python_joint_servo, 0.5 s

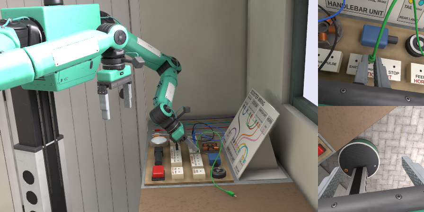R joints 77 57 -73 127 -92 99 -112, 456 -244 376, 0 0 -100, 1 -100 0, 110. L joints 42 44 -91 111 3 -83 109, 508 241 71, 60 29 -75, 43 -90 -1, 11. Torso joints 877. Base. Camera 1026 -1109 671, -43 86 -27, 90 43 -5
right.servo_j([1.342, 0.997, -1.271, 2.209, -1.606, 1.730, -1.960])
right.gripper.move(0.110)
left.servo_j([0.741, 0.770, -1.586, 1.936, 0.053, -1.456, 1.896])
left.gripper.move(0.011)
torso.move(0.877)
base.move(0.000, 0.000, 0.000)

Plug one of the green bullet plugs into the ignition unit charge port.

left.servo_j([0.734, 0.766, -1.587, 1.922, 0.046, -1.447, 1.899])
left.gripper.move(0.000)
